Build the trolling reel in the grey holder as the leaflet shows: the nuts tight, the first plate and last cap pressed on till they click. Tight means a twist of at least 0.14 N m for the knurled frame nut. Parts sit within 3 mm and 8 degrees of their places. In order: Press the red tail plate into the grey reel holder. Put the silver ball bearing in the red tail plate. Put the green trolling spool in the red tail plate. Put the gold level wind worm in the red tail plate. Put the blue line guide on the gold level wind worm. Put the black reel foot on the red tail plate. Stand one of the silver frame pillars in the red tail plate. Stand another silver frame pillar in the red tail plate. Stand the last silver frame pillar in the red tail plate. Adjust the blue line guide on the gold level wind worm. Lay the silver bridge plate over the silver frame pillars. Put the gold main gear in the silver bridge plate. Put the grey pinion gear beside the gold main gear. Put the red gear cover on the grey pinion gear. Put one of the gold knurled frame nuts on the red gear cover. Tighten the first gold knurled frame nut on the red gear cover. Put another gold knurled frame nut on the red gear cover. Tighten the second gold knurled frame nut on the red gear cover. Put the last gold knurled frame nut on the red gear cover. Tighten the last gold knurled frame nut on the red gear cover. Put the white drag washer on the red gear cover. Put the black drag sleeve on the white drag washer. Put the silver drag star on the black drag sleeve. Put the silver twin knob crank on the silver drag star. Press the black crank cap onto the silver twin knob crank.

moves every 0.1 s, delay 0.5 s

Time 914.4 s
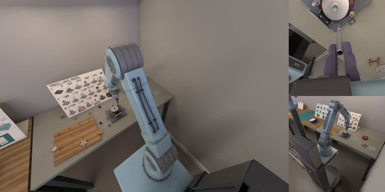C544 R448638375500600500487500599011e483534325

R500516500
R500522500
R500528500e487513511
R500530500
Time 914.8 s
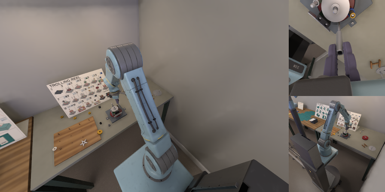C544 R448642375499600500487500599011e482535326

R500527500
R501521500
R500514500
R500508500
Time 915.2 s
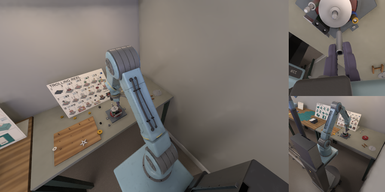C544 R448651375499600500487500599011e478539330

R500505500
hold
hold
hold
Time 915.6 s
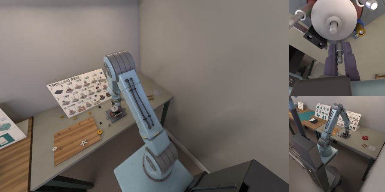C544 R448660375499600500487500599011e475544335

R500500500500500500510
R500500500500500500507
hold
hold
R500499499
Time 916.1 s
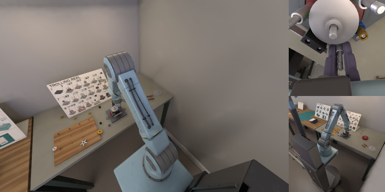C544 R448662375499600500487500599011e475545336

hold
R500494498
R500484499
R501475499
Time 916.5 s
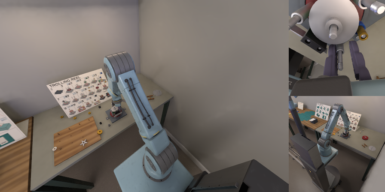C544 R448662375499600500487500599021e475545336

R500469500
R499471502500497500500
R498477504500492500500
R497487507500485499506
